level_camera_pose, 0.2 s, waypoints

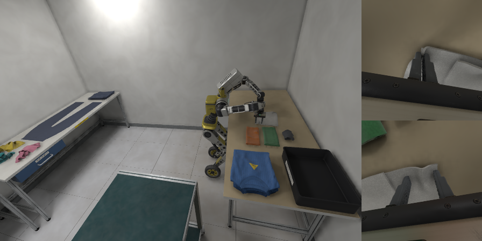R 704 1097 1520, 0 100 0, -92 0 40, 47. L 781 1087 1722, 0 100 0, 94 0 -35, 4. Base. Camera 1913, -7 54 84, 99 13 0
R676774630500600500408500540047 L695772681500600500594500465004 B500500500

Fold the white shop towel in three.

R676775630500600500408500540046 L695772681500600500594500465006
